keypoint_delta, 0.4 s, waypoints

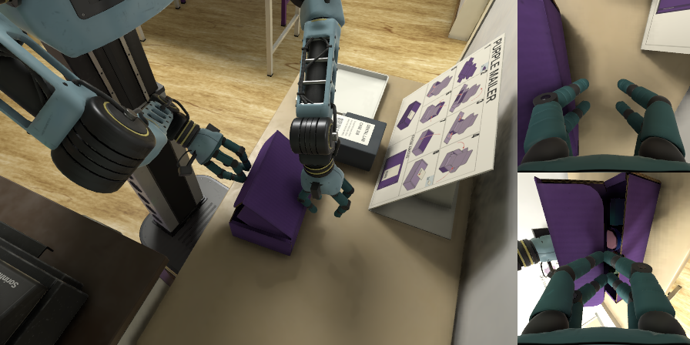R -64 618 428, 78 56 -30, -52 83 20, 0, tips 19 -6 131, 19 5 132, -19 10 133, -19 -1 129. L 127 661 360, 24 97 -10, 90 -26 -35, 38, tips 19 26 131, 19 -28 131, -19 -28 131, -19 26 131. Base. Camera 1535, -4 83 56, 100 5 0

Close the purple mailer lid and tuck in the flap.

R525497490485523506482521507t500509496i500483491m500480490r500512494 L487494504508497499497501503t500500500i500494500m500496501r500500500 B500500500
